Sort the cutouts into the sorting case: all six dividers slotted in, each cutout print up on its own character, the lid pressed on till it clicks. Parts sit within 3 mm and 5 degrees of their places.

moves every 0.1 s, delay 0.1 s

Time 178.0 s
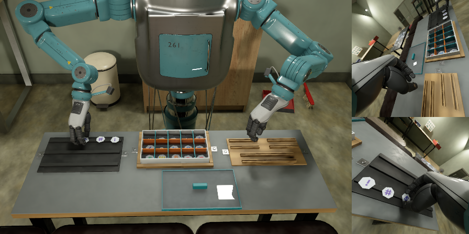C541 R421690441500600498473498404019t515529624i524564626m506564625e375613508 L562666424500600500574500567012t513467624i521439625m504439625e622639493

hold
R500502500t501504499i500497499
Rt500503499m500498499
Rt500505499i499497499m500498499
Rm500497499
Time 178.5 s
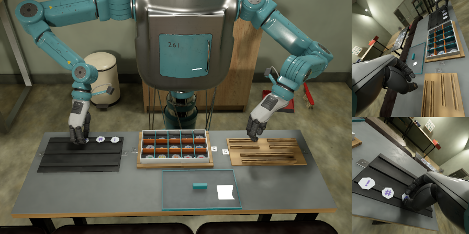C541 R421690441500600498473498404010t515536623i523560624m506562624e375613508 L562666424500600500574500567012t513467624i521439625m504439625e622639493

Rt501506498
Rt501507498i500497500m500496499
Rt501508497i500497499
hold
Rt501510497i499496499m499495498
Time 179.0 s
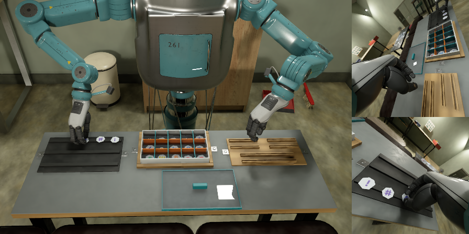C541 R421690441500600498473498404009t515536623i523560624m507562625e375613508 L562666424500600500574500567012t513467624i521439625m504439625e622639493

R500501500
R500500500
R500497500
R500493500
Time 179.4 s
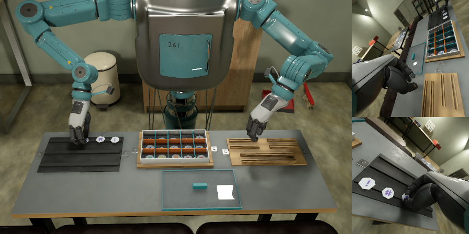C541 R421690441500600498473498404009t515537623i523560625m506562625e375613508 L562666424500600500574500567012t513467624i521439625m504439625e622639493

R502486500500496501500
R507481499500492501500
R521484498500489500500
R536491496500487500500
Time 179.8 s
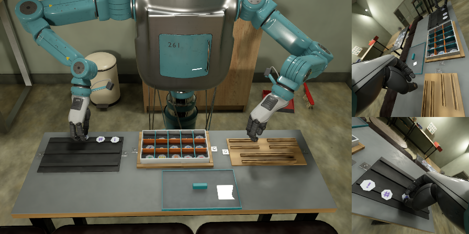C541 R422685441499600498479498402009t515537623i523560625m506562625e374612510 L562666424500600500574500567012t513467624i521439625m504439625e622639493

R548497494500485500500e513498465
R553500494500485500500e518496458
R555500494500484500500e521499458
R555500494500484499500e524501460
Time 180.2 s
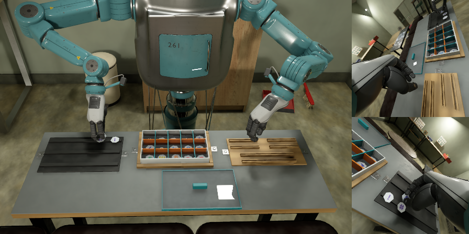C541 R440683439499600498499498400009t515537623i523560625m506562625e379611497 L562666424500600500574500567012t513467624i521439625m504439625e622639493

R555501494500484499500e527501461
R554500493500484500500
R554500494500484500500
R552500494500484499500
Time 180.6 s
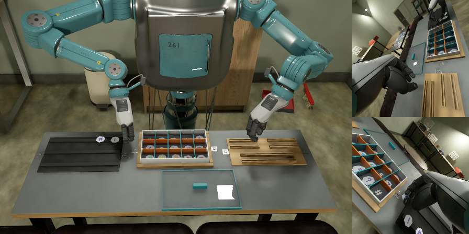C541 R463683436500600498522498402009t515537623i523560625m506562625e391611481 L562666424500600500574500567012t513467624i521439625m504439625e622639493

R546501495500487499500e530500474
R538502496500490500500e526499479
R527504497500494500500e521502485
R518505498e516504490
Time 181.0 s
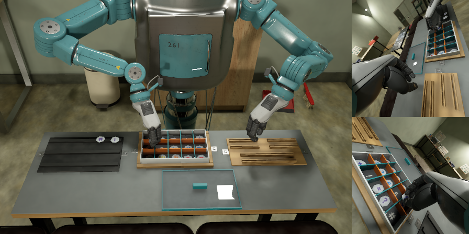C541 R482683434500600498540498409009t515537623i523560625m506562625e404611469 L562666424500600500574500567012t513467624i521439625m504439625e622639493

R509504499
hold
hold
hold
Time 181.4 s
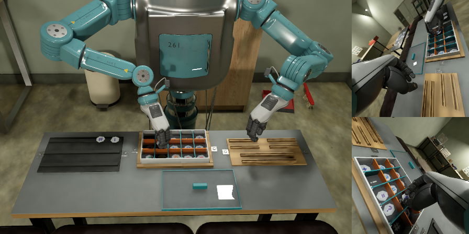C541 R487685433500600498542498409009t515537623i523560625m506562625e408612466 L562666424500600500574500567012t513467624i521439625m504439625e622639493

Rt501508497i500497499m500496498
Rt501499499i500503499m500501499
Rt500490501i501509500m501507500
Rt500487502i500510501m501508501
Rt499487502i500508501m500507501
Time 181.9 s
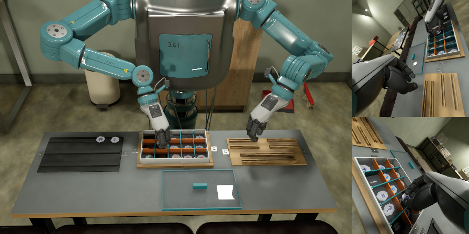C541 R487685433501600498542498409013t516535623i523562624m506563624e408612467 L562666424500600500574500567012t513467624i521439625m504439625e622639493

Rt500493501
Rt500498500
hold
R495498501499502500500
